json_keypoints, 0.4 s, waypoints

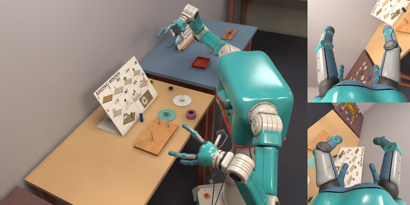R 370 -267 450, 67 67 -32, 74 -66 15, 92, tips 0 -55 123, 51 0 123, 0 51 123, -51 0 123. L 381 416 396, 74 -67 -9, -67 -70 -25, 126, tips 0 73 123, 73 0 123, 0 -73 123, -73 0 123. Base. Camera 480 1189 1216, -1 -78 -62, -100 7 -7
{"right": {"points": [289.6, -347.4, 488.8, 328.1, -229.7, 441.7, 411.0, -303.7, 458.7], "thumb": [0.0, -55.1, 123.4], "index": [50.7, 0.0, 123.5], "middle": [0.0, 50.6, 123.5], "ring": [-50.6, 0.0, 123.5]}, "left": {"points": [292.6, 496.1, 407.2, 332.7, 364.7, 377.9, 429.9, 467.4, 414.4], "thumb": [0.0, 72.7, 123.1], "index": [72.8, 0.0, 123.1], "middle": [0.0, -72.8, 123.1], "ring": [-72.8, 0.0, 123.1]}, "base": [0.0, 0.0, 0.000]}

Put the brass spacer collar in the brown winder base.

{"right": {"points": [313.9, -397.4, 447.9, 369.8, -301.9, 385.7, 421.3, -366.6, 387.6], "thumb": [0.0, -42.4, 123.3], "index": [31.9, 0.0, 123.4], "middle": [0.0, 31.9, 123.4], "ring": [-31.9, 0.0, 123.4]}, "left": {"points": [292.2, 496.7, 406.9, 332.4, 365.3, 377.6, 429.6, 468.1, 414.1]}, "base": [0.2, 0.0, 0.000]}
